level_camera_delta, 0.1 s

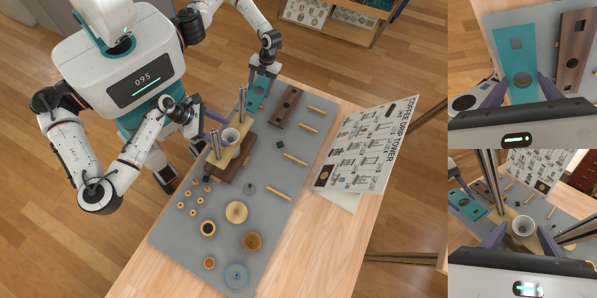R -29 754 399, 70 72 0, 0 0 -100, 82. L 122 895 694, -11 98 -16, 86 2 -51, 79. Base. Camera 970, -4 91 40, 100 5 0

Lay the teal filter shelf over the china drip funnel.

R478470514503499508500 L482454485498503507490 B500500500
